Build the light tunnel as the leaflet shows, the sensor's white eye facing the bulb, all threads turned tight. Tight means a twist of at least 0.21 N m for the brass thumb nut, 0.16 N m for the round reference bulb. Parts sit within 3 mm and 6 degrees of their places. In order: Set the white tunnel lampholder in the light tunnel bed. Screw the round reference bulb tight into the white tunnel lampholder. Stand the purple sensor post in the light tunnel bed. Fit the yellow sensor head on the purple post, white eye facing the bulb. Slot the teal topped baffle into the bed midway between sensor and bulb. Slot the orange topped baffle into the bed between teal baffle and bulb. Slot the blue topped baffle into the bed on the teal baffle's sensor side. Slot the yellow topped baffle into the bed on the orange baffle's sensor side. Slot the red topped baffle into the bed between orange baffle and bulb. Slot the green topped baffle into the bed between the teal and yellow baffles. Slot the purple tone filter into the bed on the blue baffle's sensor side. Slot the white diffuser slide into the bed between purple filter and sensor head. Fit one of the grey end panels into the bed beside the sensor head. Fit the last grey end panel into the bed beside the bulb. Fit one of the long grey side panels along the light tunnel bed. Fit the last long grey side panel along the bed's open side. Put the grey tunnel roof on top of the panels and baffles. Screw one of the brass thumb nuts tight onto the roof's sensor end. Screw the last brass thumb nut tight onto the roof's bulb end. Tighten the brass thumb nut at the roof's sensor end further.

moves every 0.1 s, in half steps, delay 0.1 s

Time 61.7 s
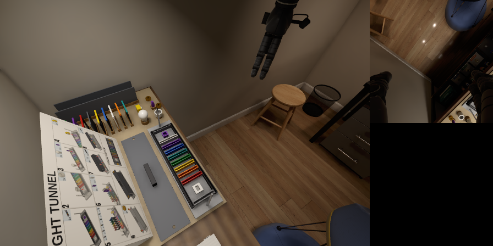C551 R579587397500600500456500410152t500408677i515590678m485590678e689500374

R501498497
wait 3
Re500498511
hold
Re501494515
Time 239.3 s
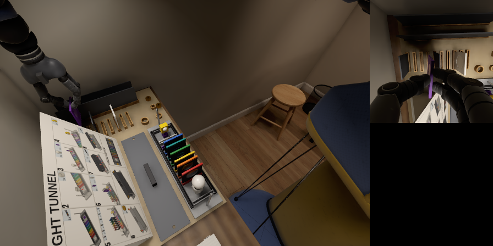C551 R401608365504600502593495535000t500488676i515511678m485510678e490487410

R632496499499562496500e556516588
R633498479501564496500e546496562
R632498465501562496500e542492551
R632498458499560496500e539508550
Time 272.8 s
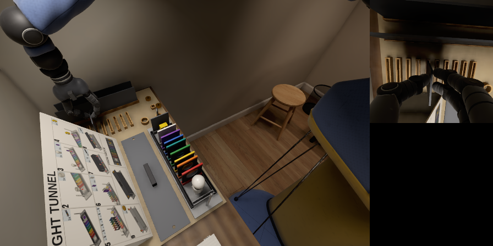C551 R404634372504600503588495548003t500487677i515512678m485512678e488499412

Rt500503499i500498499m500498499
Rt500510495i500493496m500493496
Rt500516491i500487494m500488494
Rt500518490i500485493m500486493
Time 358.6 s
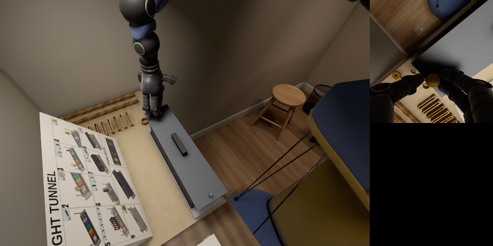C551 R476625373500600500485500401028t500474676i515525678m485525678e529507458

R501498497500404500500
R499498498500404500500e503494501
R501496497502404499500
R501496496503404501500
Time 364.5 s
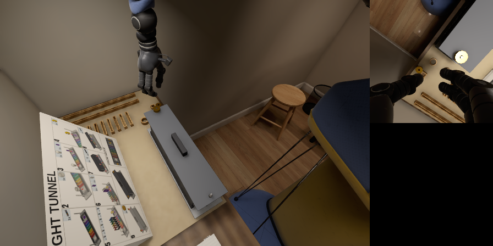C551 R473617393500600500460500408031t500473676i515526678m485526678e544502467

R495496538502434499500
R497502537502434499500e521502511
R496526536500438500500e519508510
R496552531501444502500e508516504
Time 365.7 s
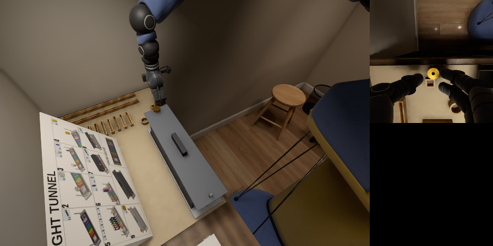C551 R471648408500600500541500409031t500473676i515526678m485526678e543511468

hold
hold
R501508497
R501522497498500501500
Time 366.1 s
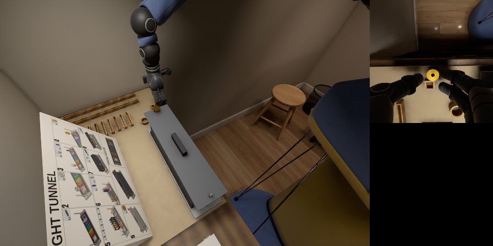C551 R471649408500600500541500409031t500473676i515526678m485526678e543511468

R501528497
R504524499
R503512497
hold
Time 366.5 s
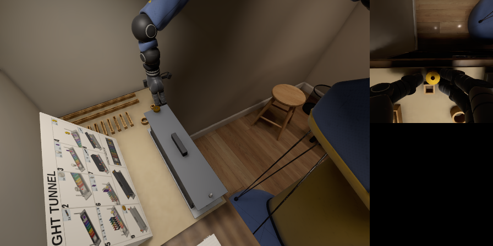C551 R471655408500600500541500409031t500473676i515526678m485526678e542513467

hold
Rt500504500i500496500m500496500
Rm500495500
R502498499t500504500i500495500m500495500
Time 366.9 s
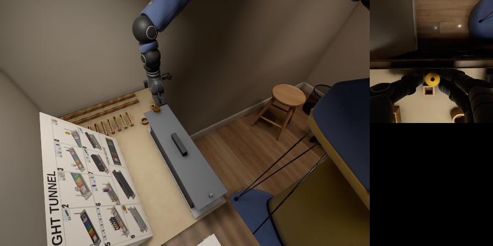C551 R471655408500600500541500409030t500473676i515526678m485525678e542514467

Rt500504500i500495500m500495500
Rt500504500i500500501m500495500
Rt500499500i500501500m500495500
Rt500504499i500496499m500497499
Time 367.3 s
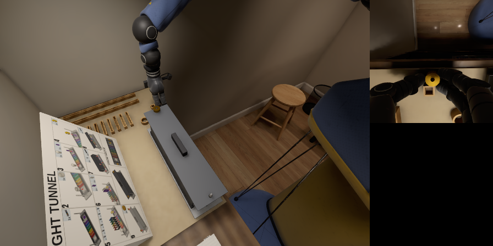C551 R471656408500600500541500409022t500477677i515522679m485520678e542514467

Rt500511496i500490497m500493497
Rt500512496m500493497
Rt500513495m500491496
Rt500513495i500491496
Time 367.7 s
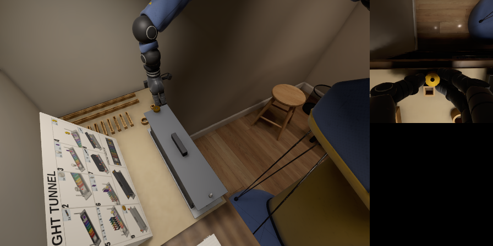C551 R471656408500600500541500409019t500478676i515521678m485519678e542514467

Rt500514495i500489496m500489496
hold
R501492497
R501472497t500515494i500488496
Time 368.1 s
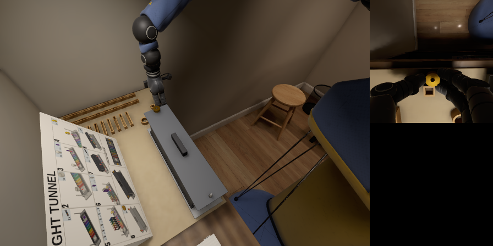C551 R471656408500600500541500409019t500479676i515520678m485519678e542514467

R503446497m500488496e522504513
R506414494500496500500t500517493i500487495m500487495e532496518
R509390490502488499500t500519493i500485495m500485495e526480514
R512378474502474499500e519468510
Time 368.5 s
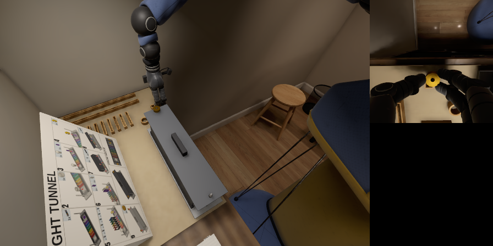C551 R471646407500600499542499409018t500479676i515520678m485519678e546513469

R520384455502456499500t500518493e504470501
R529400434502432499500m500485494e494474496
R536418419502414499500e481474488
R543442408501402497500e468476482
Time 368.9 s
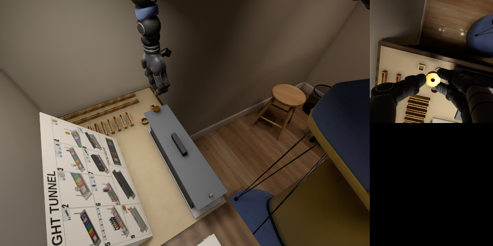C551 R475622398499600500569501427018t500479676i515520678m485519678e549507470

R545464401503398497500e452478475
R545482401501396497500e449482470
R545492401501396497500e442486464
R547496402501396497500e438488459
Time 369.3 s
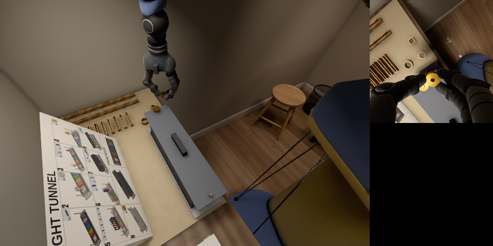C551 R483614379499600500600501492018t500479676i515520678m485519678e539501465

R547496400499396498500e436486453
R545498401500398500500e438488452
R545498401500398500500e433488446
R545498403499398498500e430490436
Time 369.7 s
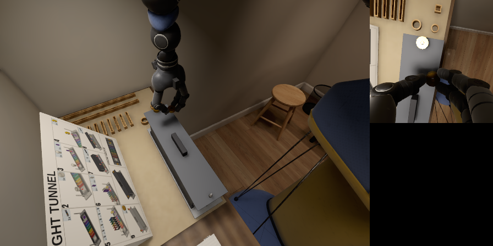C551 R492614358500600501577500564018t500479676i515520678m485519678e524498453

R545496403499398498500e430488432
R545498403499398498500e430492425
R545498403499398498500e431494421
R543496401500398500500e431494415
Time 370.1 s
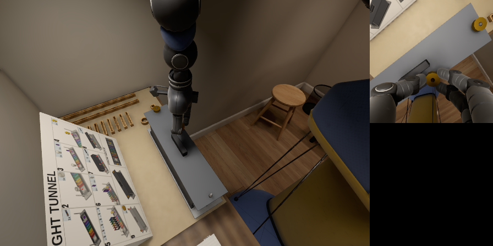C551 R502614337500600501511499599018t500479676i515520678m485519678e506494436

R545498403500396500500e433496403
R545498403500396500500e437498397
R545498403499398498500e442498400
R545498403499400498500e447500396
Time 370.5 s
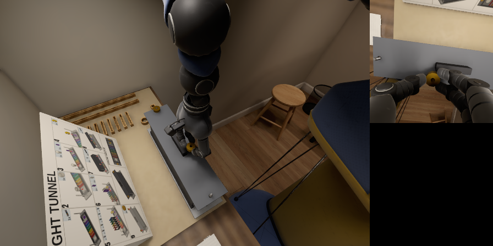C551 R510614316499600501439499579018t500479676i515520678m485519678e490492412

R544500405499402498500e453494389
R541500415500410500500e465466385
R535502428500422500500e474466405
R525512451499448498500e485496442
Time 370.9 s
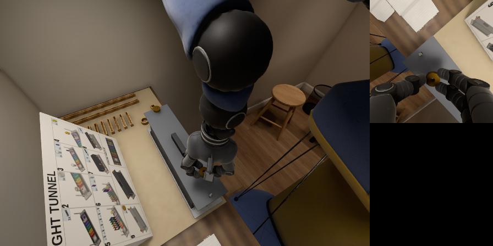C551 R519614297499600501402499519018t500479676i515520678m485519678e479488385

R513520472499472498500
R507516491498488501500
R504504499498496501500
R502498499
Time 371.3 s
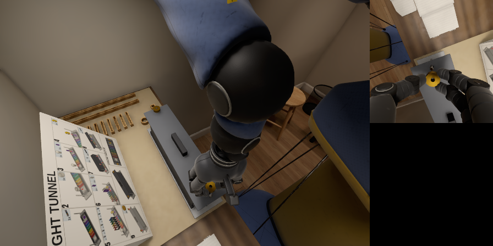C551 R522618290500600501400500492018t500479676i515520678m485519678e476489374

hold
hold
hold
R503498497
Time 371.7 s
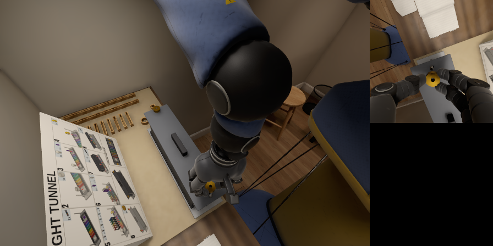C551 R522618290500600500400500491018t500479676i515520678m485519678e476489374

R504500494
R505502490
R505504490
R505504490
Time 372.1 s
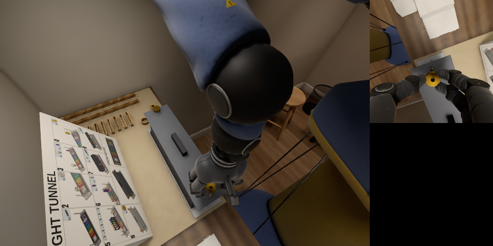C551 R522619289500600500400500492018t500479676i515520678m485519678e476489373

R505502490
R505502490
R505504492
R506504494
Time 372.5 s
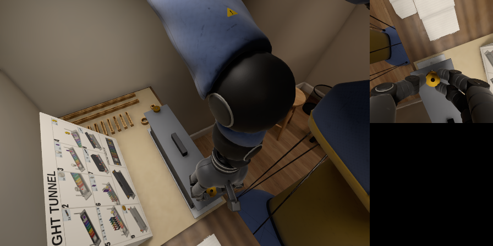C551 R523620287500600500400500492018t500479676i515520678m485519678e475491370

R504506494
R503508497
R502508499
R502506499
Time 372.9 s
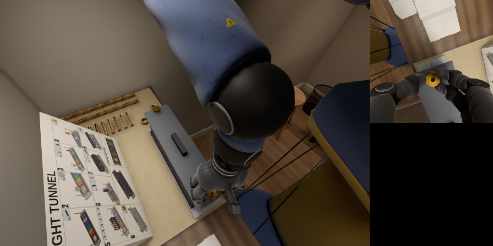C551 R523622286500600500400500492018t500479676i515520678m485519678e474492369

R503506497
R503508497
R501508497
R501506497
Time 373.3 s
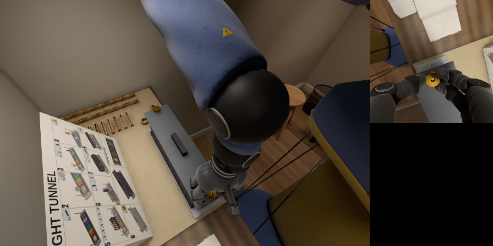C551 R523624286500600500400500492018t500479676i515520678m485519678e474494369

R504498499
hold
R503498497
hold
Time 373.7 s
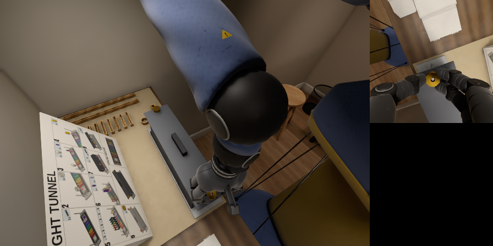C551 R523624286500600500400500492018t500479676i515520678m485519678e474495369

hold
hold
R502498495500540500500
R502498495500582500500t500516493i500487495m500486495
R502498495499598498500e502508512
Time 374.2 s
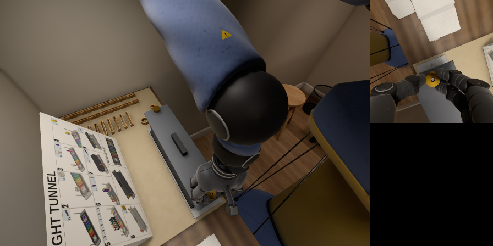C551 R523624286500600500400500502018t500479676i515520678m485519678e474495369

R501498496499600498500
R501498496500598500500
R501498496500598500500e501506508
R501498496498598501500
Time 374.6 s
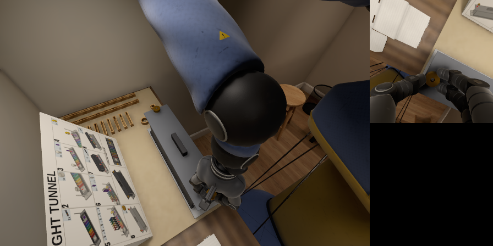C551 R523624286500600500427500568018t500479676i515520678m485519678e474497369

R501498496498598501500
R501498497500598500500e502508510
R499498498500598500500
R499498498500598500500
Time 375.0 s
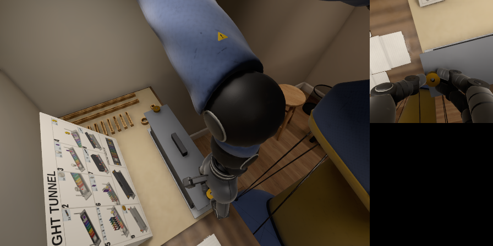C551 R523624286500600500491500600018t500479676i515520678m485519678e474498370

R499498498500598500500e502510512
R499498498500598500500
R500498500498598501500e504504511
R500498500498600501500
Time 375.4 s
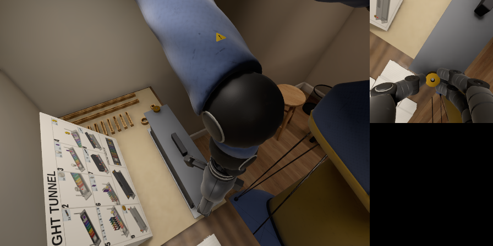C551 R522624286500600500559499581018t500479676i515520678m485519678e474499371

R502498499500600500500
R502498499500598500500e502508510
R502498499500598500500
R503498501500598500500
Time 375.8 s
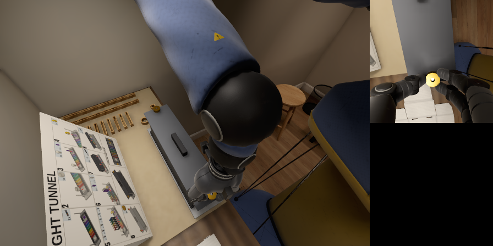C551 R522624286500600500598500520018t500479676i515520678m485519678e474500372

R503498501500598500500e502504512
R504498501500598500500
R504498501500596500500e503492503
R504498501500594500500t500518493m500486495e503462497
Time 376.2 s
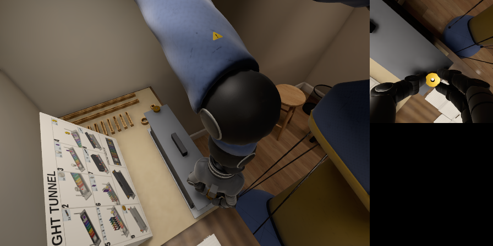C551 R522624286500600500587500450018t500479676i515520678m485519678e474501373

R504498501500594500500
R504498499500596500500e502494506
R506498498500598500500
R506498498500596500500e500506511
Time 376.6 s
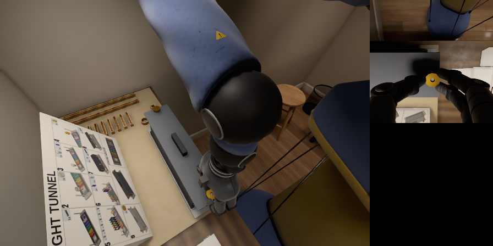C551 R522624287500600500533500406018t500479676i515520678m485519678e474497371

R506498498500594500500
R506498498500594500500e501506508
R505498496500592500500t500515494i500489496m500487495
R505498496500562500500t500506498i500495499m500495498
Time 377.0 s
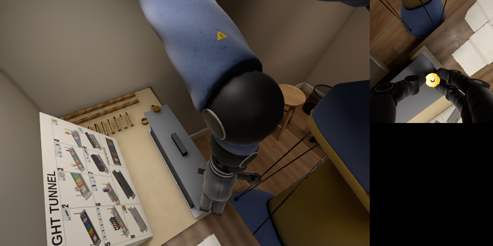C551 R523624287500600500464500407018t500479676i515520678m485519678e474498371

R503498497500526500500t500499500i500501500m500501500
Rt500498500i500502500m500502500
Rt500497500i500503500m500503500
Ri500503500
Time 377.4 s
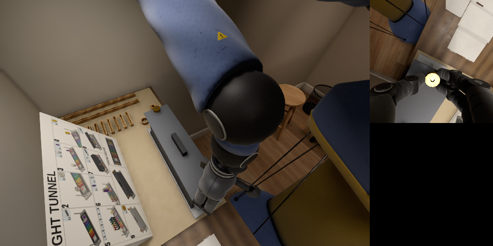C551 R523624287500600500439500421022t500477676i515522678m485521678e474498371

Rm500502500
Ri500501500
Rm500502500
Rt500499500i500501500m500502500
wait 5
R504498499
hold
R504500499
hold
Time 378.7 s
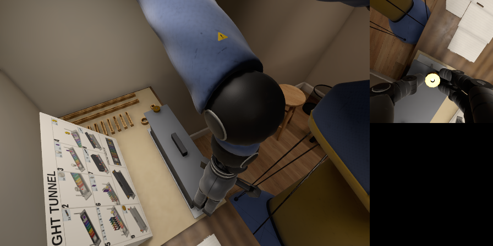C551 R523624287500600500440500420028t500474676i515525678m485525678e474499371

R502498499
R502496499500498500500
R502498499500468500500e502496512
R501498497500430500500
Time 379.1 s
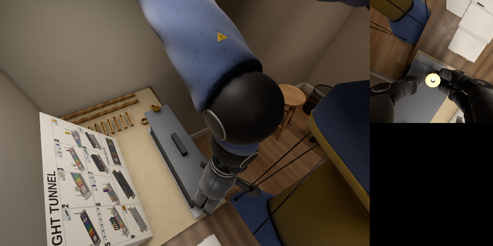C551 R523624287500600500440500420028t500474676i515525678m485525678e474499371

R501498497501410502500
R502498499501406502500e502496506
R500498500500406500500
R499498498500404500500e505494507
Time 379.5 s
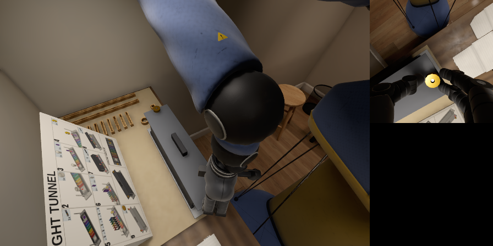C551 R523625287500600500495500400028t500474676i515525678m485525678e474498371

R501498497500404500500
R501498496503404501500
R501498497503406501500e499496504
R501498497500406500500
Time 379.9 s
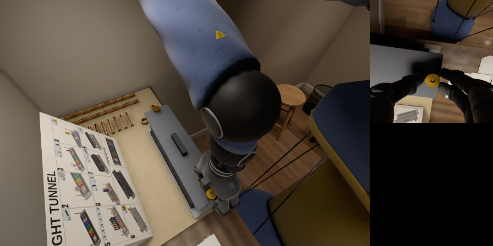C551 R522624287500600500561500421028t500474676i515525678m485525678e474496371

R501498497500404500500e503494508
R503498497501404502500
R502498495501406502500
R502498495500406500500e503496503
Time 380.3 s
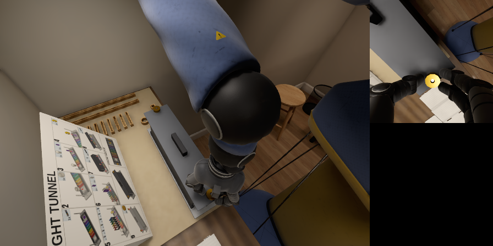C551 R522624287500600500598500480028t500474676i515525678m485525678e474495370

R501498496502404499500
R503496497500404500500
R505498496500406500500e502496506
R504498499501406502500
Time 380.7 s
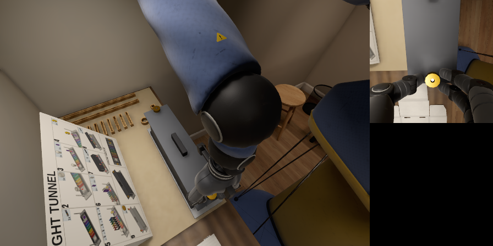C551 R522624286500600500588500548028t500474676i515525678m485525678e474494369

R503498497501404502500
R505498496500404500500e502496506
R506498498500406500500
R504498499501406502500
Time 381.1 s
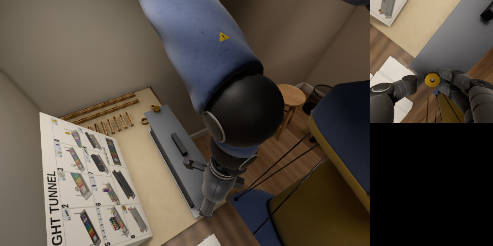C551 R522625286500600500535500594028t500474676i515525678m485525678e474492368

R504498499501404502500e501496504
R504498499502404499500
R504498499502406499500
R504498499500406500500e503496508
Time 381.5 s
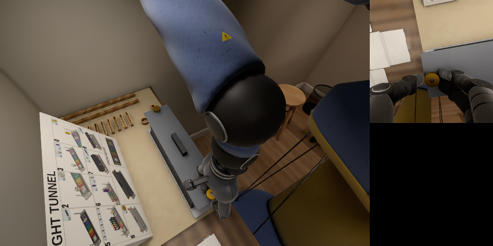C551 R523625286500600500466500594028t500474676i515525678m485525678e474491367

R504498501500404500500
R504496501500404500500
R504498501500406500500t500504500i500495500m500495500e503496508
R502498499501406502500
